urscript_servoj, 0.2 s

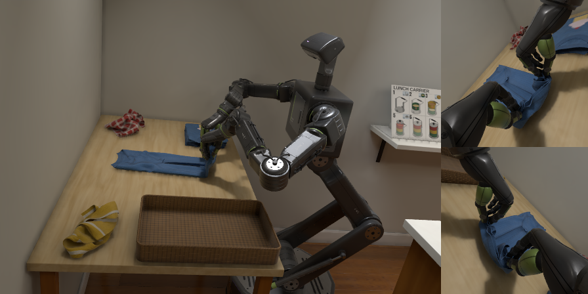R joints 76 40 -82 122 -129 69 -121, 436 -41 92, -1 8 -100, 88 47 3, 0, tips 16 37 125, 22 52 126, 4 53 126, -12 47 122, -28 48 109. L joints 59 43 -62 124 50 -76 46, 438 78 91, -1 -9 -100, -88 47 -3, 0, tips 16 -39 125, 19 -55 126, 7 -51 127, -12 -47 121, -28 -49 109. Torso joints 343. Base. Camera 550 1523 722, -9 -92 -38, -99 5 13
servoj([1.3248, 0.6922, -1.4290, 2.1357, -2.2572, 1.2062, -2.1103]) # right
rq_move(255) # right
set_thumb([0.016, 0.037, 0.125]) # right
set_index([0.022, 0.052, 0.126]) # right
set_middle([0.004, 0.053, 0.126]) # right
set_ring([-0.012, 0.047, 0.122]) # right
set_little([-0.028, 0.048, 0.109]) # right
servoj([1.0259, 0.7473, -1.0788, 2.1679, 0.8677, -1.3294, 0.8050]) # left
rq_move(255) # left
set_thumb([0.016, -0.039, 0.125]) # left
set_index([0.019, -0.055, 0.126]) # left
set_middle([0.007, -0.051, 0.127]) # left
set_ring([-0.012, -0.047, 0.121]) # left
set_little([-0.028, -0.049, 0.109]) # left
set_torso([0.343])
set_base([0.000, 0.000, 0.0000])

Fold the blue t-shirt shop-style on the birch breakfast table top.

servoj([1.3217, 0.6865, -1.4114, 2.0742, -2.2526, 1.1693, -2.1165]) # right
set_thumb([0.019, 0.071, 0.109]) # right
set_index([0.019, 0.033, 0.117]) # right
set_middle([0.005, 0.043, 0.121]) # right
set_ring([-0.012, 0.047, 0.121]) # right
servoj([1.0306, 0.7371, -1.0553, 2.0997, 0.8879, -1.2903, 0.7845]) # left
set_thumb([0.019, -0.071, 0.109]) # left
set_index([0.019, -0.036, 0.118]) # left
set_middle([0.005, -0.039, 0.120]) # left
set_little([-0.027, -0.049, 0.109]) # left
